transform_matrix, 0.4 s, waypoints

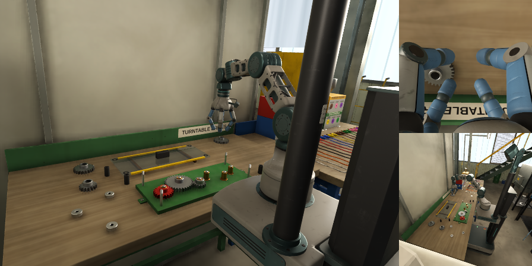R 621 -229 107, -1 1 -100, 68 73 0, 47, tips 0 -33 158, 34 0 158, 0 33 158, -34 0 158. Base. Camera -292 566 443, 77 -56 -30, -57 -82 6
matrix: -0.733 0.681 -0.009 0.621 0.681 0.733 0.008 -0.229 0.012 0.000 -1.000 0.107; gripper: 0.047; thumb: 0.000 -0.033 0.158; index: 0.034 0.000 0.158; middle: 0.000 0.033 0.158; ring: -0.034 0.000 0.158
base: 0.000 0.000 0.000

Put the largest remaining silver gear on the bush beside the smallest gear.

matrix: -0.715 0.700 0.000 0.680 0.700 0.715 0.009 -0.291 0.006 0.006 -1.000 0.082; gripper: 0.048; thumb: 0.000 -0.034 0.158; middle: 0.000 0.032 0.158
